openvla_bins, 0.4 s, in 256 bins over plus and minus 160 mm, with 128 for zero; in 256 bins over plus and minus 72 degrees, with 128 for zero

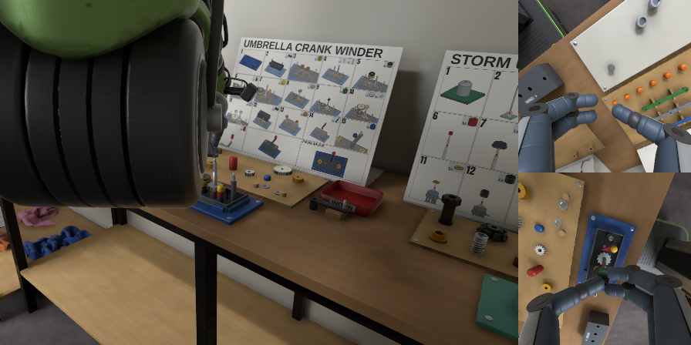R -86 -34 629, -2 93 37, -26 36 -90, 1, tips 0 -9 129, 12 12 131, -12 7 130. L -368 -157 865, -5 93 37, -30 -36 88, 17, tips 0 18 129, 12 -17 131, -12 -17 131. Base. Camera 302, 5 -93 -37

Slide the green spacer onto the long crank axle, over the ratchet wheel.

127 132 130 129 128 128 0 128 128 128 128 128 128 128 128 128 128 128 128 128 128 128 34 128 128 128 128 128 128 128 128 128 128 128 128
